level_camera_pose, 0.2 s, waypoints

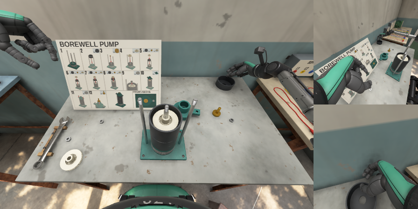R 408 417 565, -57 75 34, 50 -1 86, 21, tips 15 29 124, 23 65 125, 6 65 125, -10 40 66, -22 39 59. L -287 165 281, 44 84 -32, -58 -1 -82, 16, tips 15 -25 124, 15 -70 126, 6 -43 73, -10 -40 66, -21 -39 59. Base. Head 0 45. Camera 475, 0 78 63, 100 0 0
R602604391443575534550499586021t500500500i500500500m500500500r500500500l500500500 L428541320544584468442499418016t500500500i500500500m500500500r500500500l500500500 B500500500 E500500

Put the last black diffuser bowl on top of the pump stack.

R602608391443575534550499586010t500503500i500496500m500497500r500500501l501500500 Ll500499499
